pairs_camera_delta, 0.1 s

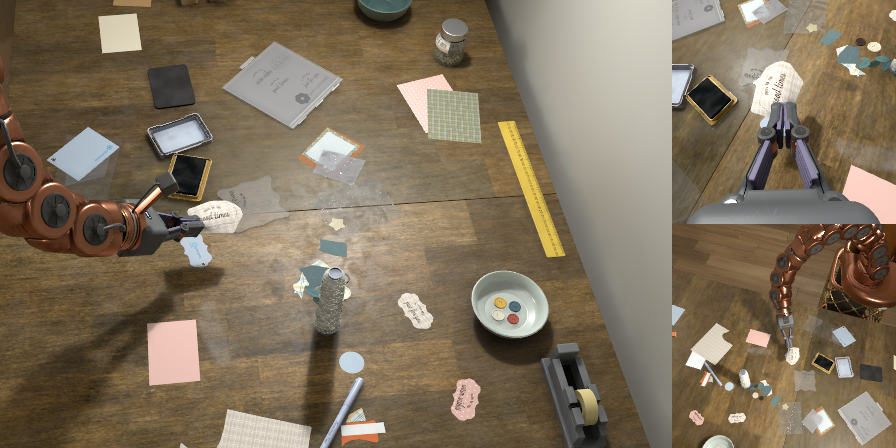R -222 3 1388, 57 -1 82, 57 73 -38, 0. Camera 1234, 9 -59 -80

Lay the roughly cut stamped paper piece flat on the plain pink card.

position x=-45 y=+84 z=-14 rotation rx=-8.1 ry=+14.5 rz=+24.6 grip=-1
